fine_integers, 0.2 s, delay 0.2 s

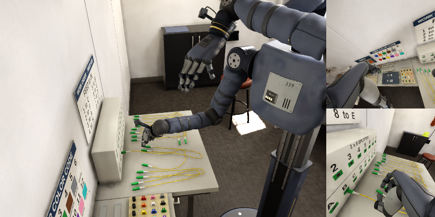R 466 -462 986, 38 -22 -90, -51 -86 0, 8, tips 18 31 106, 18 64 107, 7 43 74, -10 41 65, -22 39 59. L 433 -85 1471, 0 0 -100, -100 0 0, 96, tips 15 12 123, 21 -106 124, 4 -106 125, -13 -107 122, -28 -104 102. Base. Camera 863 419 1787, -44 -73 -53, -84 54 -5
46596,-46177,98647,28469,-7814,6612,771,1762,3078,10646,1765,6382,10743,667,4317,7405,-987,4096,6550,-2186,3941,5929,43268,-8482,147122,22209,-22201,-17,9600,1506,1198,12309,2109,-10568,12423,399,-10622,12529,-1253,-10687,12156,-2815,-10439,10221,0,0,0

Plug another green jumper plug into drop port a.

39666,-48496,95604,27190,-10401,6265,760,1765,3091,10646,1774,6439,10725,665,4329,7421,-987,3996,6585,-2172,3945,5953,43296,-8555,147110,22215,-22203,-17,9600,1506,1197,12309,2109,-10568,12423,399,-10622,12529,-1253,-10687,12156,-2815,-10439,10221,-1,0,0
